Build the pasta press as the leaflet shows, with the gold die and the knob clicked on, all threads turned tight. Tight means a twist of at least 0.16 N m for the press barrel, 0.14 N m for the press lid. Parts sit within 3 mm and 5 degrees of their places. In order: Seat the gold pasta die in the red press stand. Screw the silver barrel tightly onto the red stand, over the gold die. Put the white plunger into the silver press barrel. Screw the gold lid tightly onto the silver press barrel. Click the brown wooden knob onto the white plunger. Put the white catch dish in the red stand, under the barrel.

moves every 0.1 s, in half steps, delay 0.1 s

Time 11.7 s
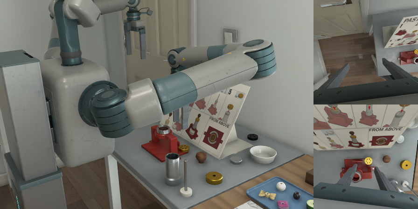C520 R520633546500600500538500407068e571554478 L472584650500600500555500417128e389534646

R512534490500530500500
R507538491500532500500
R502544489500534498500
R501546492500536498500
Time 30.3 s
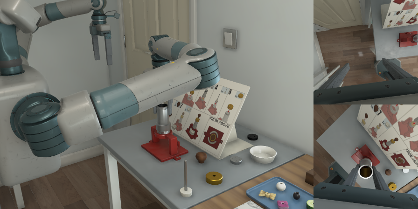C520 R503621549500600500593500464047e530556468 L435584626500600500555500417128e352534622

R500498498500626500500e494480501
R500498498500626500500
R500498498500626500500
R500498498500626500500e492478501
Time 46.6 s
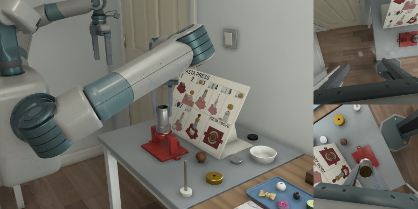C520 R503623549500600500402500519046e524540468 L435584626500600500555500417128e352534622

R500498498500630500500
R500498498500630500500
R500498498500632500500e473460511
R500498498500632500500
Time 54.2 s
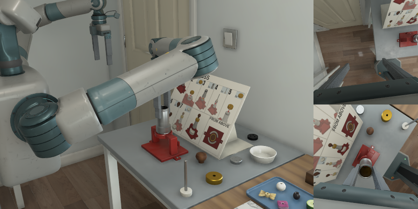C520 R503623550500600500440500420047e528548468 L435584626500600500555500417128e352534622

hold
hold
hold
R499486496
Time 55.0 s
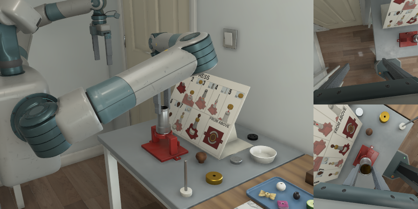C520 R503618549500600500438500421047e527545468 L436585626500600500555500417128e352534622

R504444475500492500500
R509456456500486498500
R513462433500480498500
R518486418500472500500e525500431
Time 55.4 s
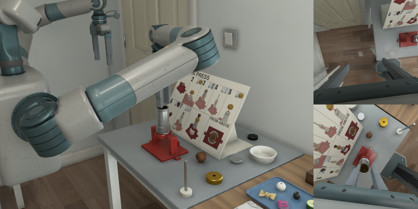C520 R504611547500600500442500419040e527542464 L436585627500600500555500417128e352534622

R526500402500464502500e530508412
R528506388498460500500
R528514378498456500500
R525520374498456500500
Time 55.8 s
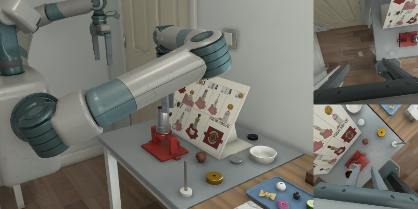C520 R509610527500600501463501407040e532542448 L436585626499600500555500417128e352534622

R523528374498456500500
R524530376500456500500e514538382
R522532379500456500500e508538381
R522532377498456500500e502540378
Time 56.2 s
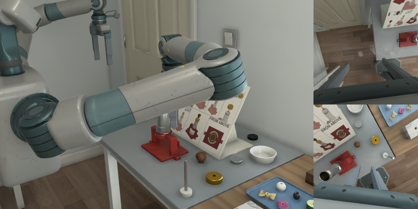C520 R514615505500600501490501400040e537549426 L436584626500600500555500417128e352534622

R522532377498456500500e494540379
R523530383498458500500
R521528395498462500500
R516528416498468500500
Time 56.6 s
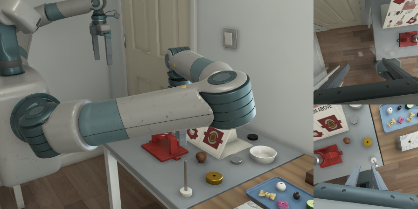C520 R517620486500600501514501401040e536556403 L436584626500600500555500417128e352534622

R510526441498476500500
R506520464500484500500
hold
R499504492
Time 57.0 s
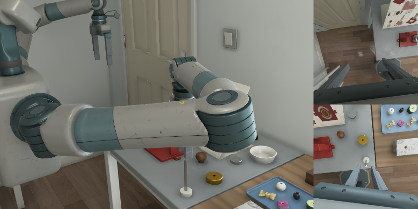C520 R520625474500600501531501405040e533561390 L436584626500600500555500417128e352534622

hold
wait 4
R498498500
hold
R498498500
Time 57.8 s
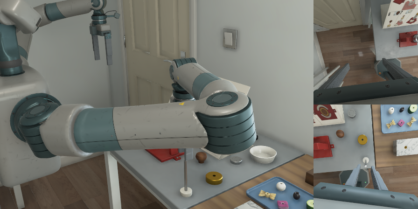C520 R520626473500600501532501405040e533562389 L436584626499600500555500417128e352534622

hold
hold
R500514498
R500532498
R500548498500500498500
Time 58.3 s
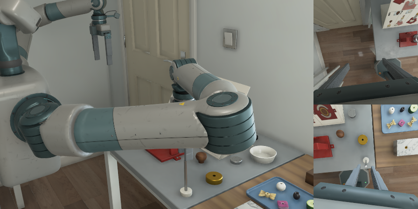C520 R520627474500600501532501405040e533562389 L436584626500600500555500417128e352534622

R500552498e505522505
R498546498e504516510
R498536498500500500500
R498522498
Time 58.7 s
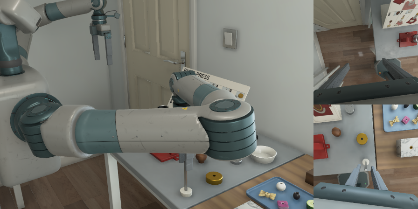C520 R520636474500600500532500405040e534566390 L436584626499600500555500417128e352534622

hold
hold
hold
R498498498500500500460
hold
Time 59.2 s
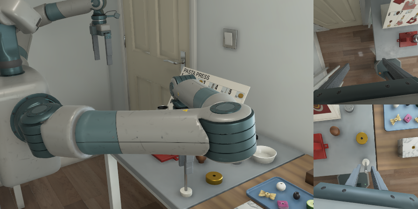C520 R520638474500600500532500405040e534567390 L436584626500600500555500417128e352534622

hold
hold
R500494498
R500478500
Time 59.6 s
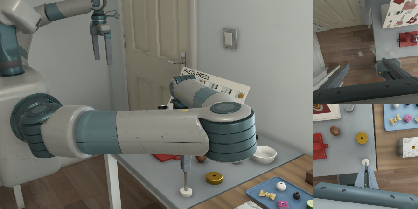C520 R520638474500600500532500405009e534567390 L436584626499600500555500417128e352534622

R498458500
R497450507
R494450511
R492450526
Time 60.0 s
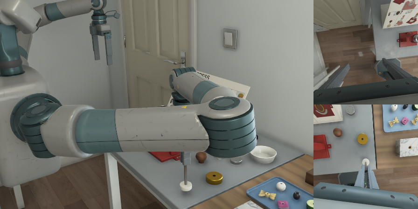C520 R520632474500600500532500405009e534565390 L436584626499600500555500417128e352534622

R490446538500498500500
R486440559e512456569
R483432578
R479428589
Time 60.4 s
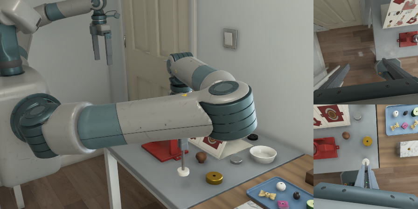C520 R518622482500600500533500405009e535559398 L436584626499600500555500417128e352534622

R475426593500498500500
R475424593
R477420593e493444601
R479420591e486444598
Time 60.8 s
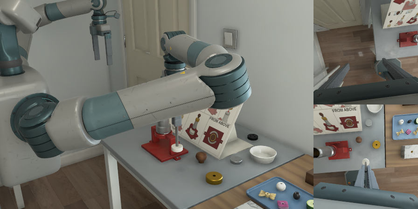C520 R514609500500600499533499406009e537550416 L436584626499600500555500417128e352534622

R477418591502498500500e480444597
R477422593
R478428595
R478438597502498498500
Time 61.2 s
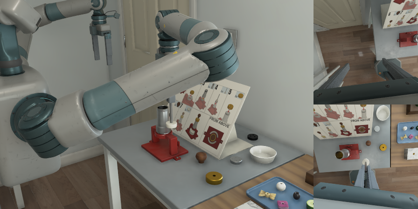C520 R510595517500600499534499406009e533540434 L435584626499600500555500417128e352534622

R476448597
R476460595
R477472593502498500500e465482593
R482484582
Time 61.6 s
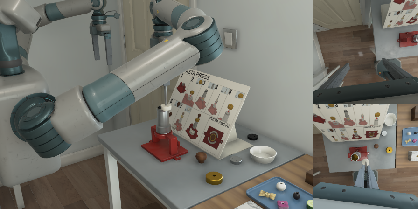C520 R506586535500600499535499406009e528534452 L435584626499600500555500417128e352534622

R485496569
R489508553
R490516538
R495512519
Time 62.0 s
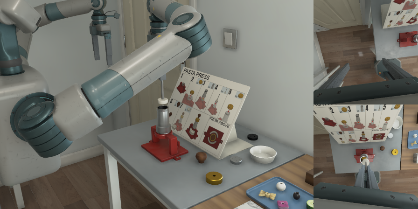C520 R503586548500600500536500407009e523533465 L435584626500600500555500417128e352534622

R497506507
hold
hold
hold
hold
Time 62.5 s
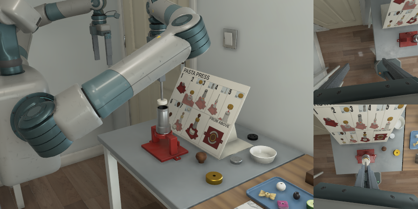C520 R503587550500600500536500407009e522534468 L435584626500600500555500417128e352534622

hold
hold
R499498494
hold
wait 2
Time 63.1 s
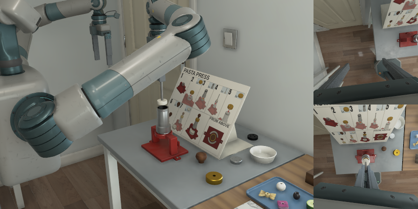C520 R503587549500600500536500407009e522534467 L435584626500600500555500417128e352534622

R500508498
R501520496
R501530496
R501532496
R499540496
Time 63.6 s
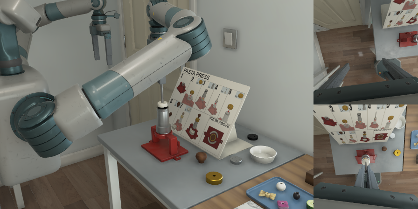C520 R503591549500600500536500407009e523535467 L435584626500600500555500417128e352534622

R498550498
R499562496
R499566496e511532504
R500564498
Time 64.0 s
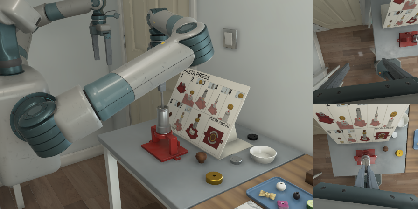C520 R503599549501600500536500407009e525540467 L435584626500600500555500417128e352534622

R499556496
R499544496
R499532496
hold
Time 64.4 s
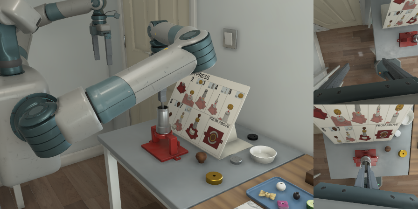C520 R503609549500600500536500407009e527544467 L435584626500600500555500417128e352534622

R500508498
hold
hold
hold
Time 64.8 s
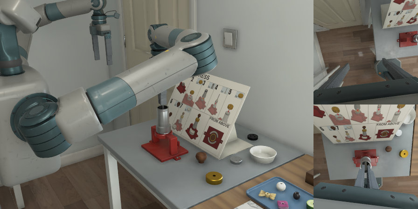C520 R503611549500600500536500407009e527546468 L435584626500600500555500417128e352534622

R499500496500500500523
hold
hold
hold
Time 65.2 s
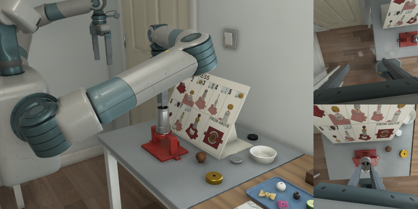C520 R503611549500600500536500407032e527546468 L435584626500600500555500417128e352534622

R500484498
R500462498
R499444496500498500540
R499440494500496500540
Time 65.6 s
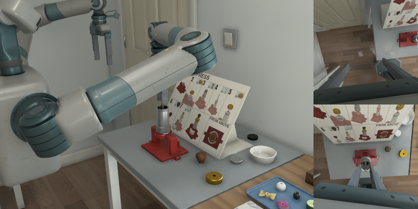C520 R503607550500600500536500407034e527545468 L436584626500600500555500417128e352534622

R504448489500494500533
R511458482500494500500
R521468470500492500500
R529478458500488500500
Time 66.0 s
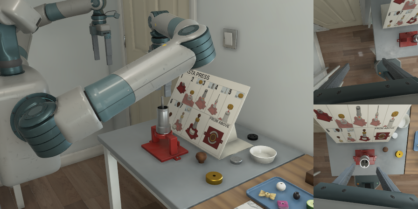C520 R505599548500600500539500408082e526540466 L435584626500600500555500417128e352534622

R536488447500486500500e518500452
R542496438500484500500e522506441
R547506431500482500500e525514435
R552520426500480500500e529524430
